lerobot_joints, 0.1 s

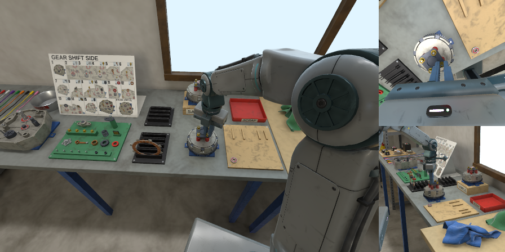R joints -19 18 19 107 -7 55 52, 439 264 116, 0 1 -100, -18 -98 -1, 9. Torso joints 425. Base. Head 21 46. Camera -1 178 617, 65 24 -72, 35 -94 0
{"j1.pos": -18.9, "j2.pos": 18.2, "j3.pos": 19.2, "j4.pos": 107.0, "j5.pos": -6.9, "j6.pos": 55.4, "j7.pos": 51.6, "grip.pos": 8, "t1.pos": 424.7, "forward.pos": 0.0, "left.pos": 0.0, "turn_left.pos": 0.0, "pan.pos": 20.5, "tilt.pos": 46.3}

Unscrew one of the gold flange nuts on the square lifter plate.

{"j1.pos": -13.6, "j2.pos": 19.1, "j3.pos": 25.6, "j4.pos": 106.8, "j5.pos": -9.4, "j6.pos": 55.9, "j7.pos": 23.7, "grip.pos": 0, "t1.pos": 424.9, "forward.pos": 0.0, "left.pos": 0.0, "turn_left.pos": 0.0, "pan.pos": 20.4, "tilt.pos": 46.3}
